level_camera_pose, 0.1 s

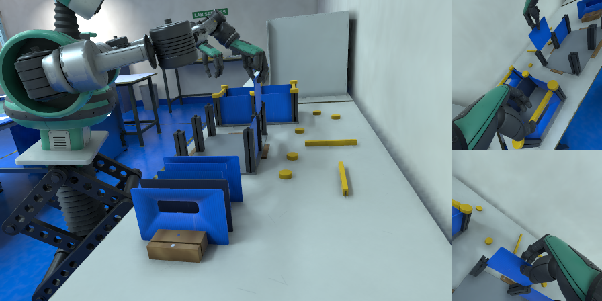R 87 158 1054, 9 100 -3, 97 -9 -25, 0, tips 15 40 124, 24 53 125, 6 54 125, -10 42 56, -22 42 51. L -73 176 1431, 0 100 -1, -81 0 59, 26, tips 15 -26 124, 23 -67 126, 6 -67 125, -10 -40 66, -21 -39 59. Base. Camera 1184, -4 35 93, 100 10 0
R522539513509600497597491475000t500500500i500500500m500500500r500500500l500500500 L482544608500600499419500559026t500500500i500500500m500500500r500500500l500500500 B500500500

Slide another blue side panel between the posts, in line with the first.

R522543514508600497597492475000t501510497i499495498m500496498 Ll500501500
